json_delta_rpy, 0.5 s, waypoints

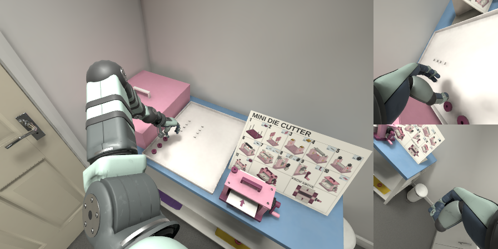R 392 -411 244, -1 0 -100, 94 35 -1, 0, tips 18 37 68, 15 38 104, 5 37 62, -9 34 56. L 374 573 100, 0 1 -100, -100 -4 0, 38, tips 12 -14 104, 20 -65 105, 5 -65 105, -8 -33 56. Base. Head 54 46. Camera 100 67 755, 41 57 -72, 81 -58 0

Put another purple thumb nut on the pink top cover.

{"right": {"position": {"x": -0.1, "y": 0.3, "z": 0.1}, "thumb": {"thumb_x": 0.6, "thumb_y": 0.2, "thumb_z": -0.4}, "index": {"index_x": -0.7, "index_y": 1.3, "index_z": 0.3}, "middle": {"middle_x": 0.0, "middle_y": 0.0, "middle_z": -0.1}, "ring": {"ring_x": 0.0, "ring_y": 0.0, "ring_z": -0.1}}, "left": {"position": {"x": -16.3, "y": 58.4, "z": -34.2}, "rotation": {"roll": -0.1, "pitch": 0.0, "yaw": 20.3}, "grip": 0.49, "thumb": {"thumb_x": 0.4, "thumb_y": -0.6, "thumb_z": 0.0}, "index": {"index_x": 0.0, "index_y": -0.5, "index_z": 0.2}, "middle": {"middle_x": 0.0, "middle_y": 0.1, "middle_z": 0.0}, "ring": {"ring_x": 0.0, "ring_y": 0.0, "ring_z": -0.8}}, "base": {"forward": 0.1, "left": 0.0, "turn_left": 0.0}, "head": {"pan": -0.1, "tilt": 0.0}}
